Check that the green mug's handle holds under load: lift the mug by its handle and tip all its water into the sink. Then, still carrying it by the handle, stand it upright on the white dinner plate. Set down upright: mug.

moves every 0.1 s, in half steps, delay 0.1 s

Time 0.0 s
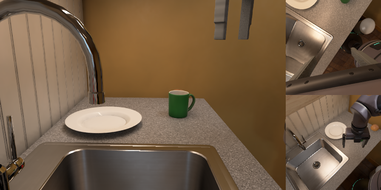C514 R553501392500600500573500569110e621393403

hold
R497502514499496501500
R490504534499488501495
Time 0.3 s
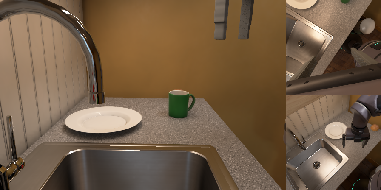C514 R553501393500600500572500569110e621393403

R484508559498482504500
R477512578498474507486
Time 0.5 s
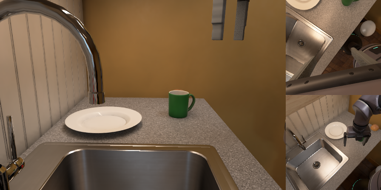C514 R551502397499600499568502573110e621394405

R477518593498468507500
R479526601501464507482
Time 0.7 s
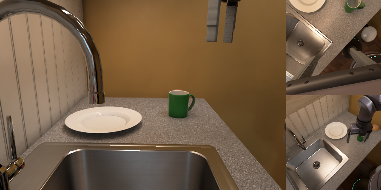C514 R549503407496600497559504580096e620394407

R483532606503462509500
R489536606504460507489
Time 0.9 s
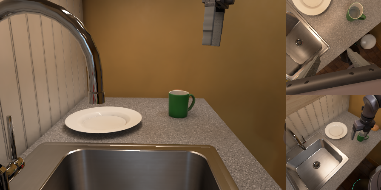C514 R546506418494600496547506588086e617395411

R493542604505458506500
R496548602505458506492
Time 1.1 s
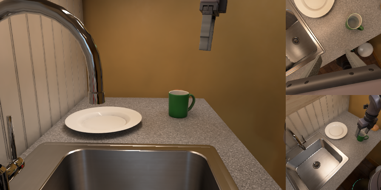C514 R545512433492600495529507596075e612397417

R502554599507458505500
R508558597507458505495
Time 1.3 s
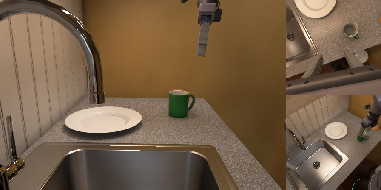C514 R545516441491599495517506598067e611398420

R511560594507460505500
R514564591506460503500
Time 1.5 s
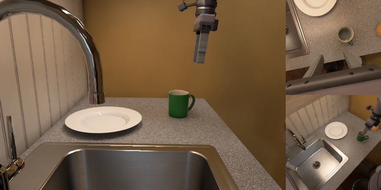C514 R546523452490599495500505600062e607401426

R518564584506462503500
R520562574507466502500
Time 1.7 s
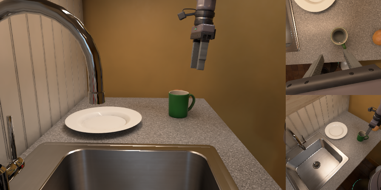C514 R548532463490599494482504598062e602407436

R518552560507470502500
R514542544504478502500
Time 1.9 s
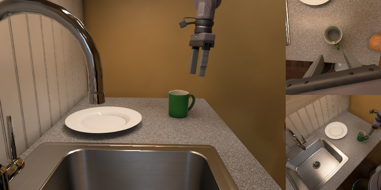C514 R550537469490599495473502596062e601409439

R509526527504488502500
hold
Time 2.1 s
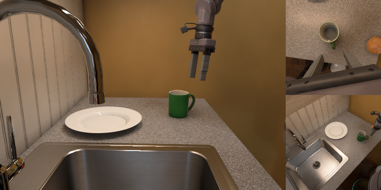C514 R551541473490599495466501594062e600412443

R501502501
hold
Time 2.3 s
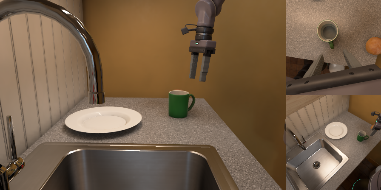C514 R552541474490599496465500594062e600413444

hold
hold
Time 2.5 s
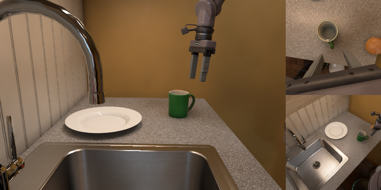C514 R552541474490599496465500594062e600413444

R499514499500498500497
R496534496499498501500
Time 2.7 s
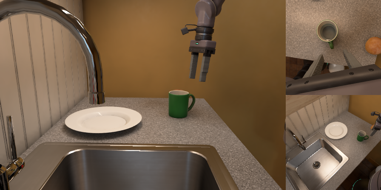C514 R552542474490599496465500594062e600413444

R492552494498500504500
R493562493500500506477
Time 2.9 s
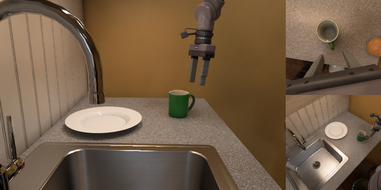C514 R551546473489599495464500593059e598415445

R493564493
R492562494500500503500
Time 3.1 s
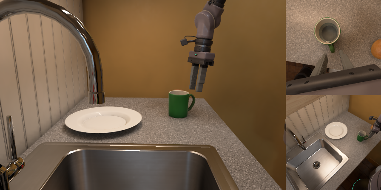C514 R550555472488599495464500593037e593421449

R492556497
R494548497
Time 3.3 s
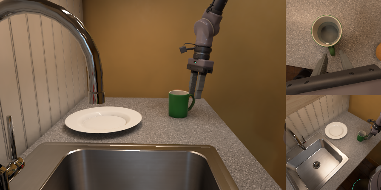C514 R549561472487599495464500593037e592424450

R496538498
R496528498
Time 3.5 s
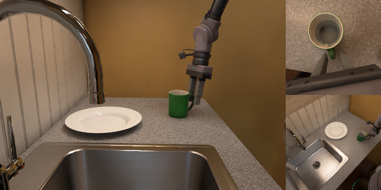C514 R549566472487599495464500593037e589428451

R499514499
R500504500
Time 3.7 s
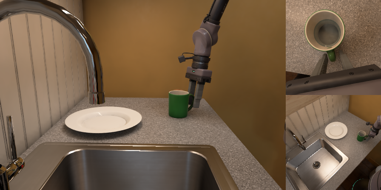C514 R548568472487599495464500593037e588430452

hold
R500500500500500500463
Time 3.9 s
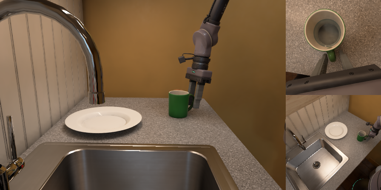C514 R548568472487599495464500593037e587431452

hold
hold
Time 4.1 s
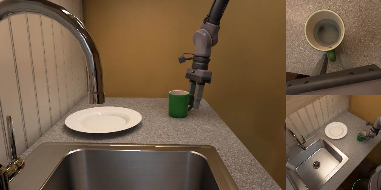C514 R548568472487599495464500593037e587431452

hold
hold
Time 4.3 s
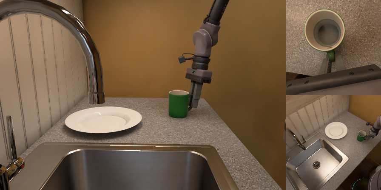C514 R548568472487599495464500593014e587431452

hold
R500498500
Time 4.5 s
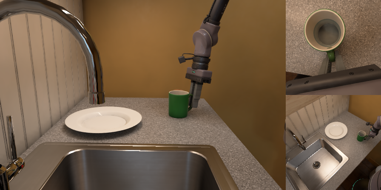C514 R548568472487599495464500593014e587431452

R500492500
R499482501
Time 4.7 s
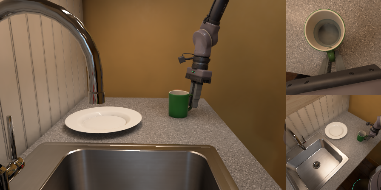C514 R548568472487599495464500593014e587431452

R497466500
R500458500
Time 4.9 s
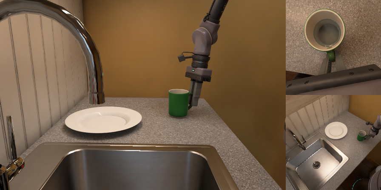C514 R548566472488599496464500593014e588430451

R500458500499500501500
R500466500
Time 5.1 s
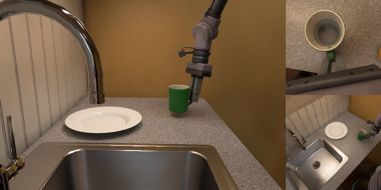C514 R548560472488599495464500593014e590425449

R499480499
hold
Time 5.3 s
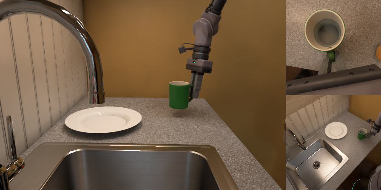C514 R548558472488599495464500593014e591423449

R499498501
hold
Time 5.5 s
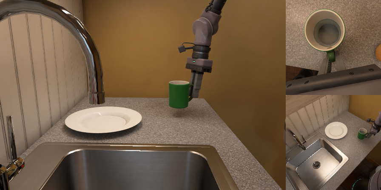C514 R548558472488599495464500593014e591424449

R500496500498500504500
hold
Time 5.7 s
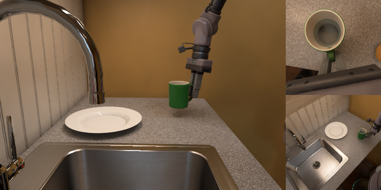C514 R548558472488599495464500593014e591424449

R493494490
R483492472
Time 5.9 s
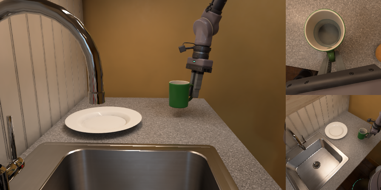C514 R548558471487599495464500593014e591423448

R475490452499504501500
R468490434499508501500
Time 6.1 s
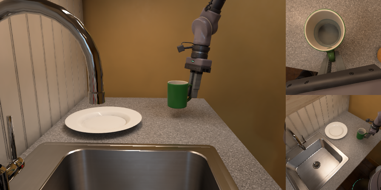C514 R545557466487599495465500594014e590422445

R462490418499508501500
R458490405497510503500
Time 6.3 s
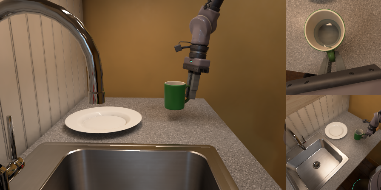C514 R542557460487599496468500595014e588422443

R460492395497512503500
R463492390497514503500
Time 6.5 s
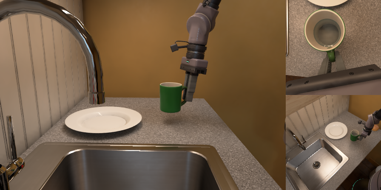C514 R537556449487599497472500596014e586421436

R466492387497514503500
R470494386497516503500
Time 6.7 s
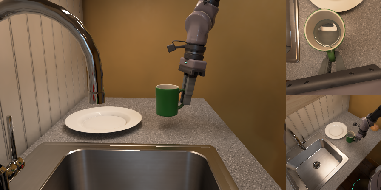C514 R534556436487599498478499598014e583420428

R473496386497516503500
R477496385497516503500
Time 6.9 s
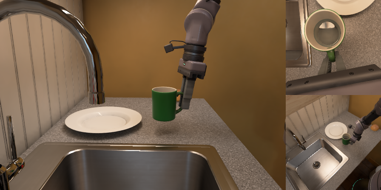C514 R530556424486599499484499599014e581420420

R482496383497518503500
R486496382497520503500
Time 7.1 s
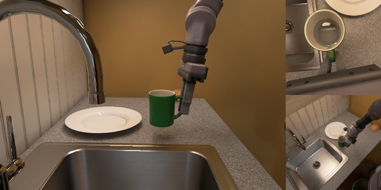C514 R528556411486599500491499600014e580420412

R490496384497520503500
R494496382496520501500
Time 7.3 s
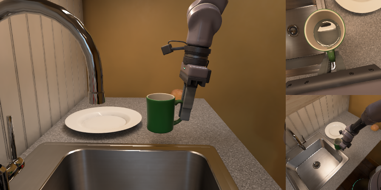C514 R527556398486599501499499600014e580421404

R497494382496522498500
R503490383496524496500
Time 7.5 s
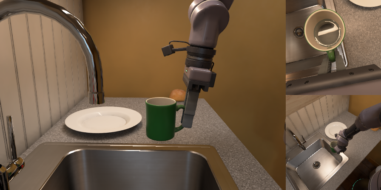C514 R526555382488599502510500599014e580423392

R509486383492524491500
R514480383486528483500
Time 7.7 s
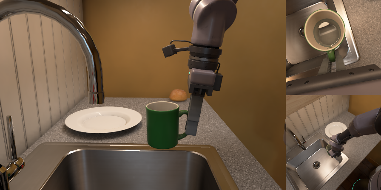C514 R528554369492600501520501598014e581424385

R514472392481532477500
R512468404474532469500
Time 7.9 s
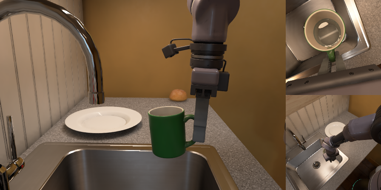C514 R529551356502600495532504595014e580426381

R507466422467532465500
R499466446465532465500
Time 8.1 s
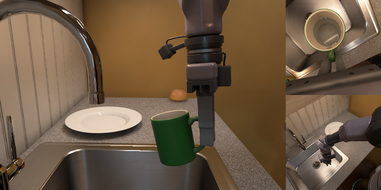C514 R531549349512598487541507591014e579428380

R491468464462532467500
R487472474460530469500
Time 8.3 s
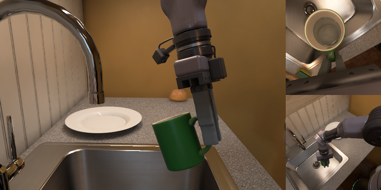C514 R531545344523593471553513584014e576432383

R484474480459530470500
R481476485454530471500
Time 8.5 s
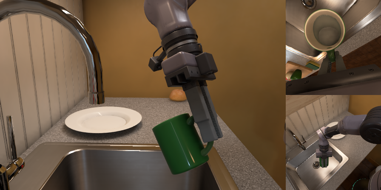C514 R529543341530584455564517575014e572437387

R479478495453528473500
R477482502453526476500
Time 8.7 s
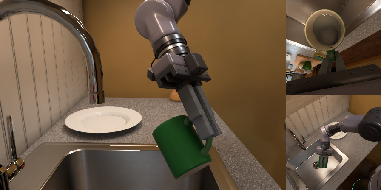C514 R528541339533571438574522564014e568442392

R478484509451524477500
R480484516450524478500
